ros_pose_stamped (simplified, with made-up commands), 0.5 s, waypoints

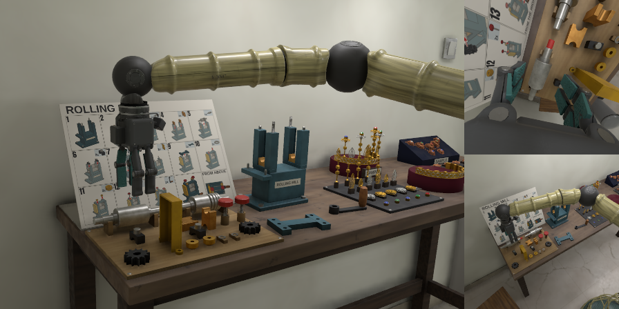R 947 -105 104, -1 0 -100, -86 51 1, 68. Base. Camera 369 740 400, 38 -90 -22, -92 -39 4
pose: {position: {x: 0.9468, y: -0.1054, z: 0.1042}, orientation: {x: 0.495, y: -0.869, z: -0.003, w: 0.006}}
gripper: {position: 0.0677}
base: {forward: 0.0000, left: 0.0000, turn_left: 0.000}

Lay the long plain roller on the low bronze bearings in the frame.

pose: {position: {x: 0.9525, y: -0.0974, z: 0.0785}, orientation: {x: 0.477, y: -0.879, z: -0.002, w: 0.001}}
